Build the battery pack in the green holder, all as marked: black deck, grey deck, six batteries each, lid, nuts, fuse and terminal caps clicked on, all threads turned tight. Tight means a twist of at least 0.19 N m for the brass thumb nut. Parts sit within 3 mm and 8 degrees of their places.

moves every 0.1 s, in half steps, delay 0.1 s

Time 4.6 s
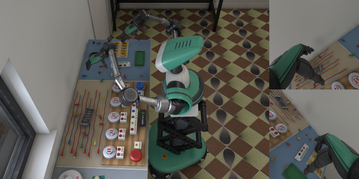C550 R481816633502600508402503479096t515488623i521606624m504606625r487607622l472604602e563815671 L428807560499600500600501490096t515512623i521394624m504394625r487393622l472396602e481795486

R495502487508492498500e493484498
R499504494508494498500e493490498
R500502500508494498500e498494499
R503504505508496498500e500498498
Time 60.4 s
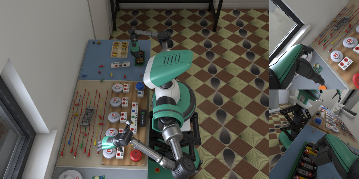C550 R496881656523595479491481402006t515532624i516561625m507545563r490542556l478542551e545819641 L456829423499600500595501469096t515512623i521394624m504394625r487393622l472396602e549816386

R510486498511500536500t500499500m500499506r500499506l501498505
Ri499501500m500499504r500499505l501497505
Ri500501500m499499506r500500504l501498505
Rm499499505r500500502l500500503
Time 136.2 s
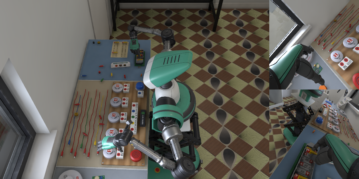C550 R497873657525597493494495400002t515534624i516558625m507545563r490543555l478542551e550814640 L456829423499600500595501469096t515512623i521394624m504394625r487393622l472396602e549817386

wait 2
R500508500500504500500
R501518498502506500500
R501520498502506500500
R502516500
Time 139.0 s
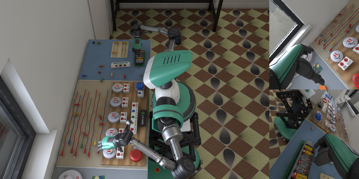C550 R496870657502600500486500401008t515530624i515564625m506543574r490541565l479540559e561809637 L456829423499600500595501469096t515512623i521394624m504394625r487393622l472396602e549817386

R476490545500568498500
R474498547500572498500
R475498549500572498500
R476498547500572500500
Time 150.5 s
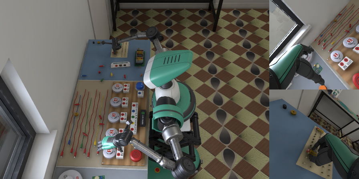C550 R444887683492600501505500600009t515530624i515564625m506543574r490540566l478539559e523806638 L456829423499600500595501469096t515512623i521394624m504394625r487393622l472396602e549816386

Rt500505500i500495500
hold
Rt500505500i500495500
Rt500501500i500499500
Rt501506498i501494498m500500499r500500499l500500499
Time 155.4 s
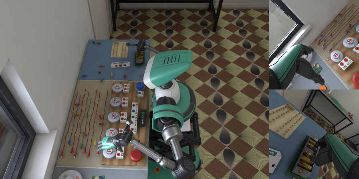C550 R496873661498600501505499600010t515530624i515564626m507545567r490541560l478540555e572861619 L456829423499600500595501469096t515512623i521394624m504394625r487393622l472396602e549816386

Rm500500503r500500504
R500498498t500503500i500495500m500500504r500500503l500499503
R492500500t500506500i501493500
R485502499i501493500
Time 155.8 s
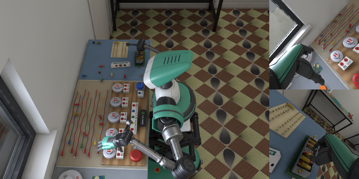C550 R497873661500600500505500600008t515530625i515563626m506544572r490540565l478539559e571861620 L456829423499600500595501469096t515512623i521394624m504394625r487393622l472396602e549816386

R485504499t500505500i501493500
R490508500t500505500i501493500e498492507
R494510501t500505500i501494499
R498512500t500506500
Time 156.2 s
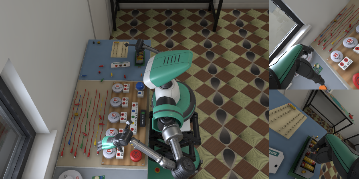C550 R494874661500600500505500600000t515537625i516555626m506544575r490540566l478539560e570860621 L456829423499600500595501469096t515512623i521394624m504394625r487393622l472396602e549816386

R500514500t500503499i500496499
R502514500t500504499i500499500m500500499l501500499
R502512500t501508498i501493498
R500512500t501511497i502490496m500500497r500500498l501501498
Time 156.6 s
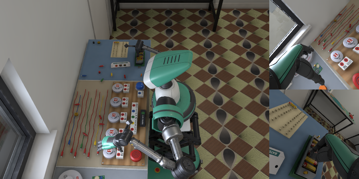C550 R494877661499600500505500600000t515539625i517550625m506544575r490540566l478539560e571860621 L456829423499600500595501469096t515512623i521394624m504394625r487393622l472396602e549816386

R500514500m500500497r500500497l500500498
R500514500m500500497l500500497
Rm500500497r500500497l500500498
hold
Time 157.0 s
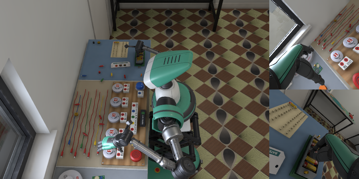C550 R494877661499600501505499600000t515540625i517551625m506544571r490540563l479539557e571860620 L456829423499600500595501469096t515512623i521394624m504394625r487393622l472396602e549816386

hold
Rm500500499r500501499l500501499
R500506502t501508497i501492497
R500492502t501500499i500500499m500500502r500500502l500500501
R500472502t500492499i498510500m500499505r499500503
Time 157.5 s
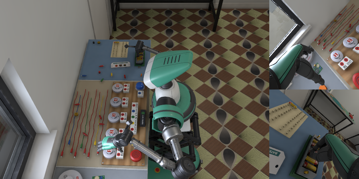C550 R494877661499600501505499600000t515540625i517551625m506544569r490541561l479540555e571861620 L456829423499600500595501469096t515512623i521394624m504394625r487393622l472396602e549816386

R500450500t500489500i498513500m500500505l500500503
R501438498t500491500r500500502l500500502
R502434500r500500502l500500502e486468528
R500450500e501456529
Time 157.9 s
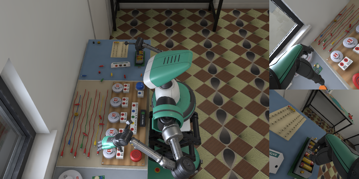C550 R494869661499600500505500600007t515531624i515562625m506544574r490541564l478540558e568859623 L456829423499600500595501470096t515512623i521394624m504394625r487393622l472396602e549816386

R500476500r500499501e502472516
R500494500i500501500l501499501
hold
hold
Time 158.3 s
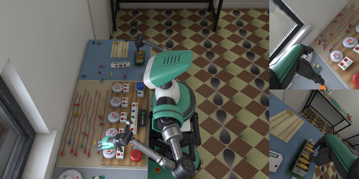C550 R494862661500600500505500600009t515530624i515563625m506544574r490540566l478539559e568854627 L456829423499600500595501469096t515512623i521394624m504394625r487393622l472396602e549817386

B500496500
B500487500
B500476500
B501471500
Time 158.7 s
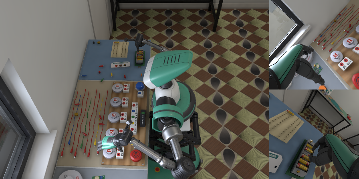C550 R494861662500600501505499600009t515530624i515564625m506544574r490540566l479539560e568854629 L456829424499600500595501469096t515512623i521394624m504394625r487393622l472396602e549817388

B501477500
hold
hold
hold
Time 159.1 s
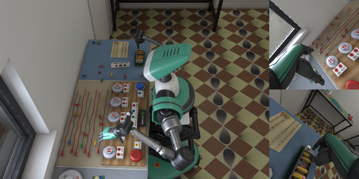C550 R494864675500600499505501600009t515530624i515564625m506544574r490540566l479539560e568854638 L456828437499600499595501469096t515512623i521394624m504394625r487393622l472396602e549817397

hold
hold
hold
hold
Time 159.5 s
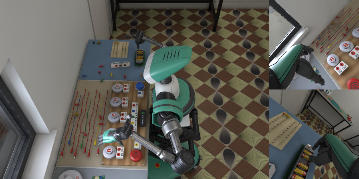C550 R494862671500600500505500600009t515530624i515564625m506544574r490540566l479539560e568854637 L456829433499600500595501470096t515512623i521394624m504394625r487393622l472396602e549817396

hold
hold
hold
R475500525e491470521
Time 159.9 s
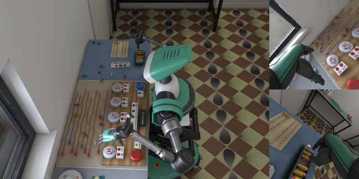C550 R494862672500600500505500600009t515530624i515564625m506544574r490540566l479539560e568854637 L456829433499600500595501470096t515512623i521394624m504394625r487393622l472396602e549817397

R446500550500500502500e474450537
R420500571501500504500
R409500582499500506500
R402498588499500506500
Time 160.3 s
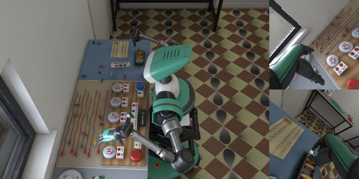C550 R485862681499600500505500600009t515530624i515564625m506544574r490540566l479539560e562846643 L456829434499600500595501469096t515512623i521394624m504394625r487393622l472396602e549817396

R400500588501498506500
R400506588504498507500
R404518587
R412544579502500508500
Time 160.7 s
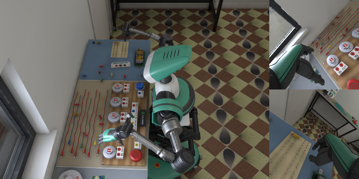C550 R464863699496600500504501600009t515530624i515564625m506544574r490540566l479539560e546831651 L456829434499600500595501470096t515512623i521394624m504394625r487393622l472396602e549817396

R423566572
R438570558503500505500
R451556543503500505500
R473534523
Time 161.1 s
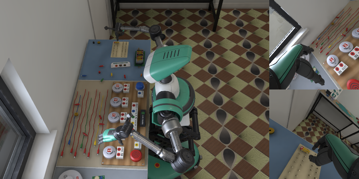C550 R448875713493600500504501600009t515530624i515564625m506544574r490540566l479539560e526811650 L456829434499600500595501470096t515512623i521394624m504394625r487393622l472396602e549817396

hold
R500500502
hold
R502504501
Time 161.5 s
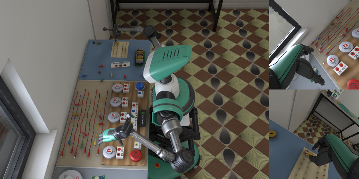C550 R444879716492600500504500600009t515530624i515564625m506544574r490540566l479539560e519810648 L456829434499600500595501469096t515512623i521394624m504394625r487393622l472396602e549817396

R502518501
R504532501500502500500
R504534499
R502528500
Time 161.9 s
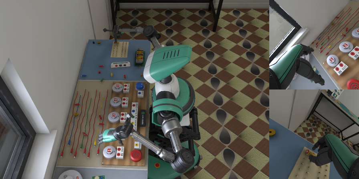C550 R445883716492600500505500600009t515530624i515564625m506544574r490540566l479539560e518811648 L456829434499600500595501470096t515512623i521394624m504394625r487393622l472396602e549817396

R500516500
hold
hold
Rt500503500i500498500
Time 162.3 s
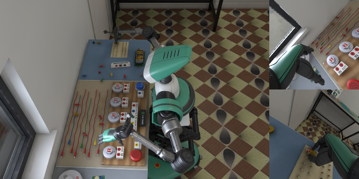C550 R445887716492600500505500600009t515530624i515564625m506544574r490540566l479539560e517812648 L456829434499600500595501469096t515512623i521394624m504394625r487393622l472396602e549817396

Rt500505500i500496500
hold
Rt500505500i500496500
Rt500504500i501496500
Rt500503499i500497499
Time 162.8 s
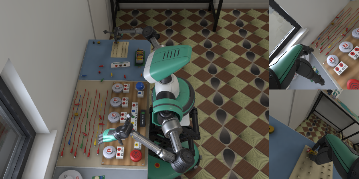C550 R445887716492600500505500600004t515534625i515561626m506544574r490540566l479539560e517812648 L456829434499600500595501469096t515512623i521394624m504394625r487393622l472396602e549817396

Rt501508497i501492497m500499498r500501498l500501498
Rt501513495i502487495m500500497r500500497l501500497
R500498500t501514495
R500486500i502487496m500500497r500500497l501500497
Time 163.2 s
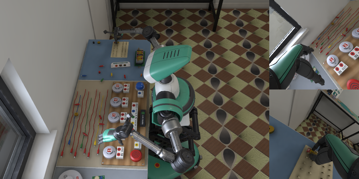C550 R445887716492600500505500600002t515535624i516559625m506544572r490540564l479539558e517812648 L456829434499600500595501469096t515512623i521394624m504394625r487393622l472396602e549817396

R502472500500498500500m500500497r500500497
R511458493500486500500m500500497l500500498
R521452485500470500500i502487495m500500497r500500497l500500498
R531456474500452502500
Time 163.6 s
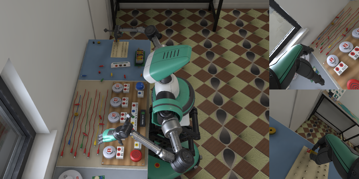C550 R446880715492600500499500600001t515535624i516559625m506544569r490540561l479539555e521811649 L456829434499600500595501469096t515512623i521394624m504394625r487393622l472396602e549817396

R537462464499436504500m500500497r500501497l500501498e622608512
R539468458499428504500
R547468464501428504500
R544472461501426504500t502513496m500500497r500501498l500501499
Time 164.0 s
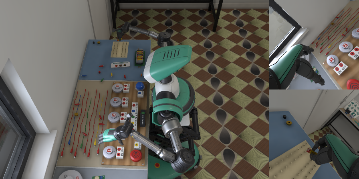C550 R453872708490599495455499589001t515535624i516559625m507544566r490541558l479540553e544829651 L456829434499600500595501470096t515512623i521394624m504394625r487393622l472396602e549817396

R544480461499426504500
R544488461497426503500
R542496461497426503500m500501499r499502499l500501499
R542500461497426503500
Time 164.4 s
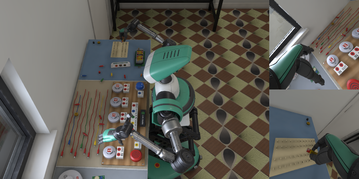C550 R462868699491599490416498554001t515535624i516559625m507544563r490541556l478541552e554843647 L456829434499600500595501469096t515512623i521394624m504394625r487393622l472396602e549817396

R542500461495428503500
R542500459495428503500e500496502
R540498460494426501500
R542498459496426501500
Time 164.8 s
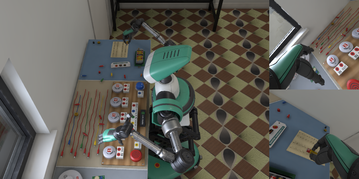C550 R471868691496599484400497505002t515535624i516559625m507545563r490543556l478542551e556846645 L456829434499600500595501469096t515512623i521394624m504394625r487393622l472396602e549817396

R542498459496426501500
R542500459494426499500
R540500460493426498500
R540500460495426497500
